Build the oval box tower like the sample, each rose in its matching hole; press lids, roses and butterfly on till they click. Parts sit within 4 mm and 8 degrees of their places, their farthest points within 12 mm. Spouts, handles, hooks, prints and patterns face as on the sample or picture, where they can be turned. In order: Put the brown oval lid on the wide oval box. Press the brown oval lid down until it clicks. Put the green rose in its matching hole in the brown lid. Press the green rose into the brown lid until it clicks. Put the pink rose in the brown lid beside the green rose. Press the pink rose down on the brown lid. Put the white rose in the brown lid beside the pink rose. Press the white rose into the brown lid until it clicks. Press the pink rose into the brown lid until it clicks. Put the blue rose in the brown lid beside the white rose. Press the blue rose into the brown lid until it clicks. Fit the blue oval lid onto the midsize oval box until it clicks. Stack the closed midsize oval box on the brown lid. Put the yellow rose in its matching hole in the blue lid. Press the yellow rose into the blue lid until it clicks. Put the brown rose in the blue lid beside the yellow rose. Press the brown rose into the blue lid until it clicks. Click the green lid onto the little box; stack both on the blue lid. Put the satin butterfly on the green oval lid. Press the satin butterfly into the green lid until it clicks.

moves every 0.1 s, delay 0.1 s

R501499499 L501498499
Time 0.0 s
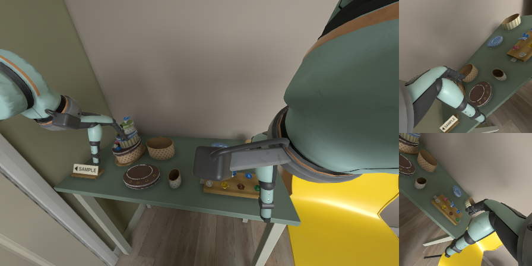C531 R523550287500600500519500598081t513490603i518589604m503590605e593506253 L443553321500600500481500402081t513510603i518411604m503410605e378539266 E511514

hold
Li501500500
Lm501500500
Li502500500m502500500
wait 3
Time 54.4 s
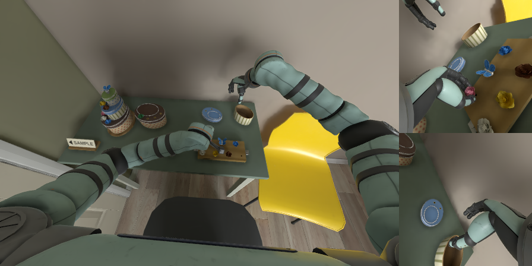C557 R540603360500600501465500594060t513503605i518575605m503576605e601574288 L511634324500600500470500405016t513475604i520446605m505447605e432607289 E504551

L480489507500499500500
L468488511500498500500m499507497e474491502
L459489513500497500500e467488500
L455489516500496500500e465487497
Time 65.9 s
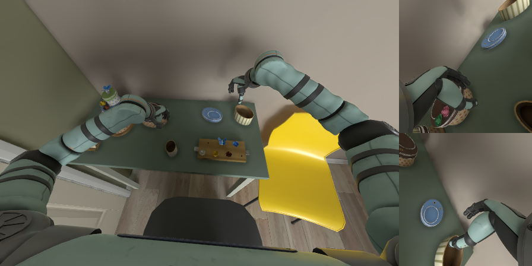C557 R540603360500600500465500594060t513503605i518575605m503576605e601574288 L464623340500600500467500406032t513483605i520439605m505438605e392590279 E504551

L546506467499513500500
L545507468500513500500
L544507469500513500500
L544507469500512499500
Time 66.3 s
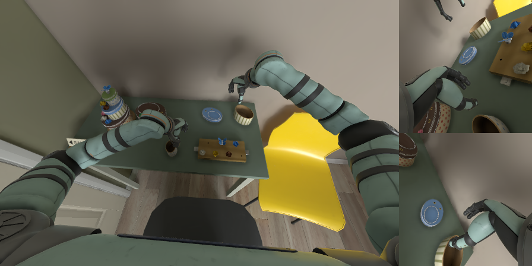C557 R540603360500600501465500594060t513503605i518575605m503576605e601574288 L483627326499600500450500414032t513483605i520439605m505438605e401597282 E504551

L540506471500512499500
L533505476499512500500
L525505481499509500500
L519506485
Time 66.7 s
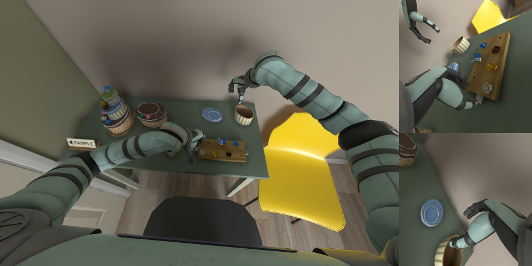C557 R540603360500600501465500594060t513503605i518575605m503576605e601574288 L500630314499600500435500424032t513483605i520439605m505438605e412603285 E504551

L513504490500501499500
hold
hold
L499499499
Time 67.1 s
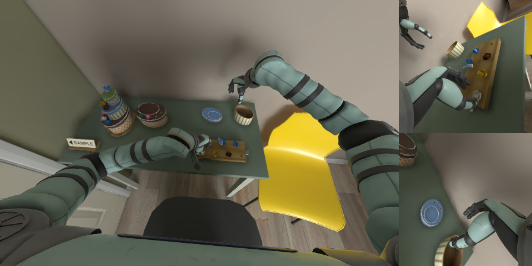C557 R540603360500600501465500594060t513503605i518575605m503576605e601574288 L504632311500600500433500425032t513483605i520439605m505438605e417606285 E504551

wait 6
L499500500
hold
L499499499
hold
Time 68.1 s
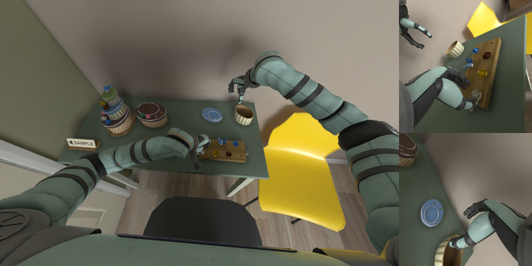C557 R540603360500600501465500594060t513503605i518575605m503576605e601574288 L504632311500600500434500425032t513483605i520439605m505438605e417606284 E504551

hold
L500505499
L500511499
L500512499
L500510499
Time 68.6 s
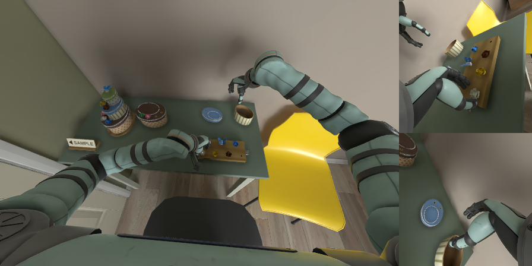C557 R540603360500600501465500594060t513503605i518575605m503576605e601574288 L504635311500600500434500425032t513483605i520439605m505438605e416607283 E504551

L500505499
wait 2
Lt500497500i500502500m500502500
Lt500494500i500505500m500504500
Lm500504500
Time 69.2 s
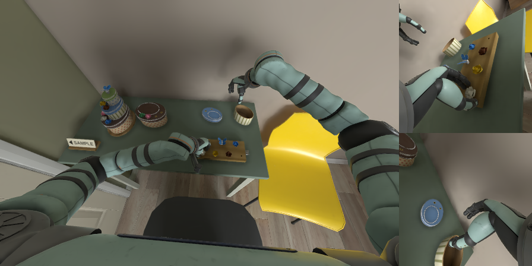C557 R540603360500600501465500594060t513503605i518575605m503576605e601574288 L504638311500600500434500425032t513483605i520439605m505438605e416608282 E504551

Lt500495500i500505500m500504500
Lt500497500m500504500
Lt500497499i500501500m500501500
Lt500492498i499503499m500502499
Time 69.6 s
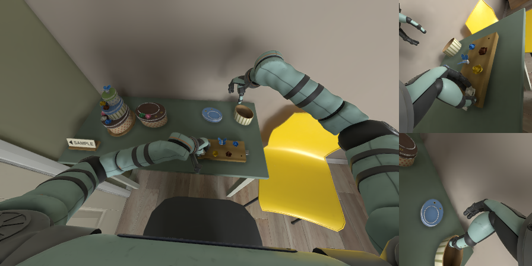C557 R540603360500600501465500594060t513503605i518575605m503576605e601574288 L504638311500600500434500425021t513477605i520444605m505443605e416608282 E504551

Lt500491497i499504499m500502499
Lt500494498i499503499
Lt501493498i499504499m500503499
Lt501491498i499505499m500504499
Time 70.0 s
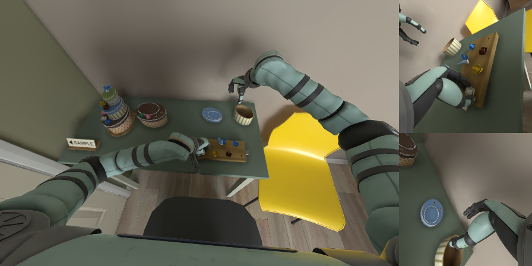C557 R540603360500600501465500594060t513503605i518575605m503576605e601574288 L504638311500600500434500425018t513475604i520445605m505444605e416608282 E504551

hold
Lt501489497i500507498m500505498
L500497499
L500491499t501489497
